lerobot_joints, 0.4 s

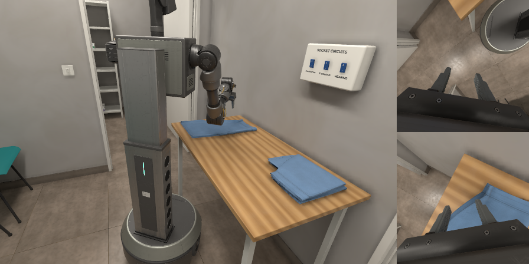R joints 17 4 4 110 -2 -104 9, 559 -321 930, 39 -9 -91, -21 -98 0, 57. L joints 90 30 -121 141 -70 -33 95, 351 221 931, 17 -4 -99, -96 20 -17, 55. Torso joints 825. Base. Camera -969 -501 1397, 88 24 -41, 27 -96 3
{"right_j1.pos": 17.3, "right_j2.pos": 3.9, "right_j3.pos": 4.3, "right_j4.pos": 109.7, "right_j5.pos": -2.3, "right_j6.pos": -103.5, "right_j7.pos": 9.5, "right_grip.pos": 52, "left_j1.pos": 90.0, "left_j2.pos": 30.0, "left_j3.pos": -120.6, "left_j4.pos": 141.2, "left_j5.pos": -70.5, "left_j6.pos": -33.3, "left_j7.pos": 95.4, "left_grip.pos": 50, "t1.pos": 824.9, "forward.pos": 0.0, "left.pos": 0.0, "turn_left.pos": 0.0}

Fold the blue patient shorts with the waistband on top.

{"right_j1.pos": 17.2, "right_j2.pos": 4.0, "right_j3.pos": 4.2, "right_j4.pos": 109.8, "right_j5.pos": -2.3, "right_j6.pos": -103.6, "right_j7.pos": 9.6, "right_grip.pos": 52, "left_j1.pos": 90.0, "left_j2.pos": 30.0, "left_j3.pos": -120.7, "left_j4.pos": 141.3, "left_j5.pos": -70.5, "left_j6.pos": -33.4, "left_j7.pos": 95.5, "left_grip.pos": 50, "t1.pos": 824.9, "forward.pos": 0.0, "left.pos": 0.0, "turn_left.pos": -14.2}
